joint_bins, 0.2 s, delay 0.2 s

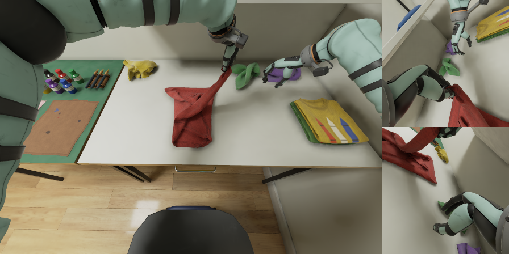R joints 67 68 -30 80 117 -86 0, 635 -317 892, 0 0 -100, 69 72 0, 33, tips 13 16 104, 17 62 106, 3 62 105. L joints 128 29 -91 70 115 -61 46, 609 -118 976, 0 0 -100, -74 67 0, 0, tips 14 -29 105, 18 -42 105, 3 -37 105. Torso joints 132. Base. Head 0 41. Camera 221 -2 1222, 53 0 -85, 0 -100 0

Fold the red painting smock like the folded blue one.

128 128 128 128 128 128 128 104 128 128 128 128 128 128 128 128 128 128 128 128 128 128 128 128 0 128 128 128 128 128 128 128 128 128 128 128 128 128 128 128
